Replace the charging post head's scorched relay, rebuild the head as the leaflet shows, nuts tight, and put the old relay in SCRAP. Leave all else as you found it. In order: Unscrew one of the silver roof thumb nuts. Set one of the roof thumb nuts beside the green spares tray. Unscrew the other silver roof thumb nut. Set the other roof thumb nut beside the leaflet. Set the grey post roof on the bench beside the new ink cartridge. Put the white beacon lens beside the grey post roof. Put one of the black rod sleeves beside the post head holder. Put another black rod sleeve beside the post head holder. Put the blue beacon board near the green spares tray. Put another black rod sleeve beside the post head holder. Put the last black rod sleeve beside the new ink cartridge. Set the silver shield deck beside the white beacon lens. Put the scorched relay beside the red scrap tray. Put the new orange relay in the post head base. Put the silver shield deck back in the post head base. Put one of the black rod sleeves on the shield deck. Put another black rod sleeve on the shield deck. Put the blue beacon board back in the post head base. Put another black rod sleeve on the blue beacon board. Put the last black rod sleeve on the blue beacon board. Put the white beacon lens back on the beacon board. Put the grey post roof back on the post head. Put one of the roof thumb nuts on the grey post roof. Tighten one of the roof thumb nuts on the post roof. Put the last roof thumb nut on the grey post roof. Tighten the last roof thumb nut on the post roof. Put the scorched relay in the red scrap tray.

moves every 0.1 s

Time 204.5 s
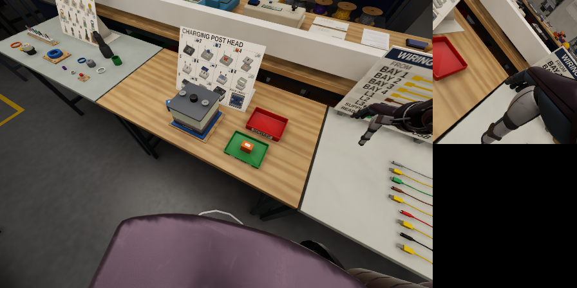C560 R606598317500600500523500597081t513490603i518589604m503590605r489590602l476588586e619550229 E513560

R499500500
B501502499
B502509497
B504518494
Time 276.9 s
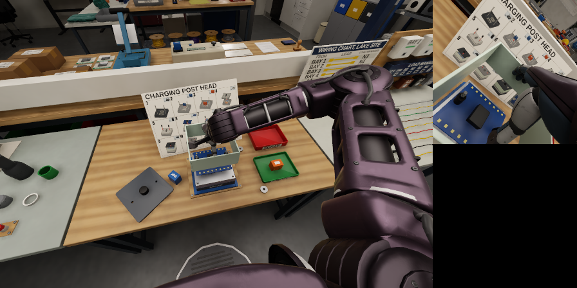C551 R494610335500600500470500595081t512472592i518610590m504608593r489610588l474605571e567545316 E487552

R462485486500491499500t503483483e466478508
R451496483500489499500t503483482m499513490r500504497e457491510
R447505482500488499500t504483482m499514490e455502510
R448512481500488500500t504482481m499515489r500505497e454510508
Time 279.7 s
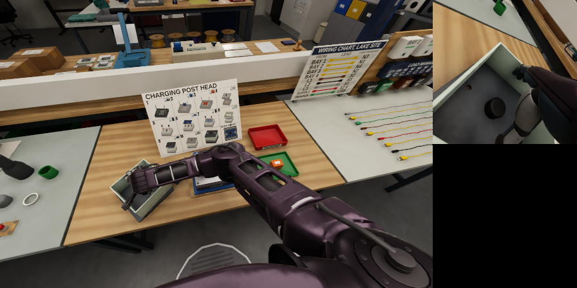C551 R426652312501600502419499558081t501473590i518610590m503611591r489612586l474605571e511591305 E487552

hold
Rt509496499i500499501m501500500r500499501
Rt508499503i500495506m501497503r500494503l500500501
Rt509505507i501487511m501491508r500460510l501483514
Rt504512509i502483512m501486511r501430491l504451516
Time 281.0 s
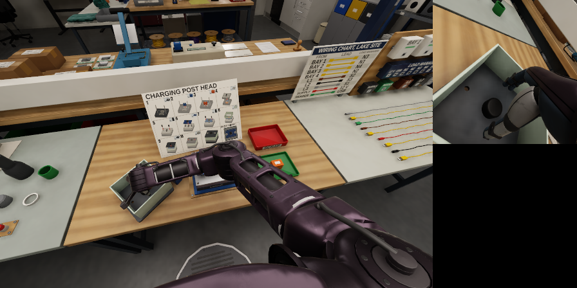C551 R427650312501600501419500558075t513496604i520582606m505584606r492534557l482533551e512590306 E487552

R524464507500505500500t500510500i500491500m500489500
R535465511500505500500t500506500i500488500m500488500
R542470512500506500500t500507500i500488500m500488500
R545473513499506499500i500496500m500495500
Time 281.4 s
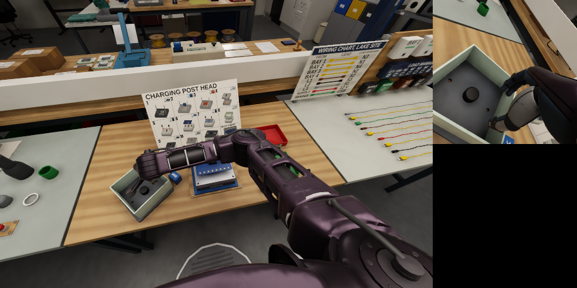C551 R440634316501600501424500565044t513510605i520566605m505567605r492534556l482533550e525585313 E487552

R546476514499506499500t500504500i500497500m500496500e542477515
R546478514500506500500t500503500e542466515
R548480514500506500500t500504499i500496499m500496499e544468510
R548482513499506499500t501517496i499490498m500491497r500500498l500500498e546478503
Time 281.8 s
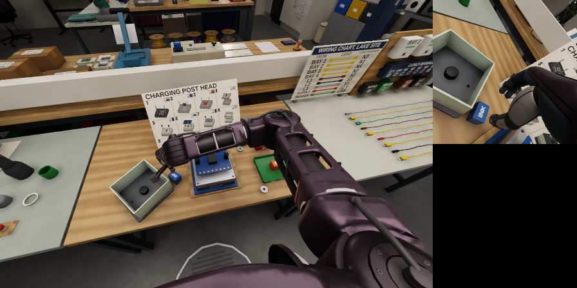C551 R458625322500600501429499571037t513514605i520564605m505564605r492534556l482533550e543573319 E487552

R548483513499506499500t500501500i500499500m501500500r500500499l500499500e547483498
R549485514500506500500i500502501m500502501r500500501
R549487514500506500500r500500501l500500501
R549488515499506500500
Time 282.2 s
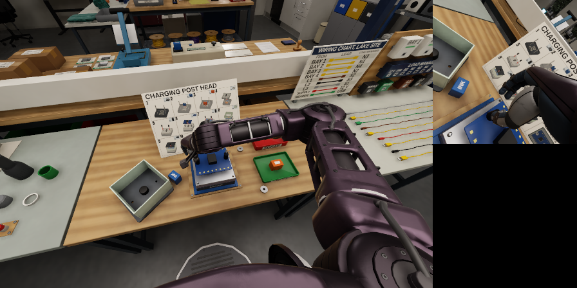C551 R479618328500600501436500576031t513518604i520561605m505562605r492534555l482532550e564567316 E487552

R549491514499505499500i500501500
R549495515500505499500e544488479
R549501515500506500500e542495475
R541510511500506500500
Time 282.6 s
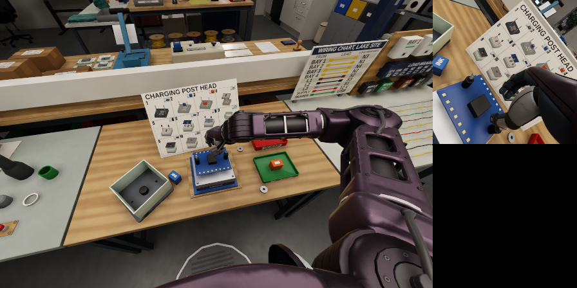C551 R503616336500600500443500582035t513516605i520563606m505563605r492534556l482533550e583564307 E487552

R527521507500504500500
R512522503500502499500
R503512501500501499500
hold
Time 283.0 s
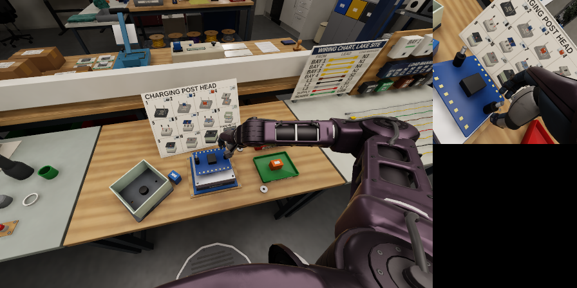C551 R510623338501600500446500584035t513516605i520563606m505563605r492534556l482533550e588567303 E487552

hold
hold
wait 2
R497499499
R497498499
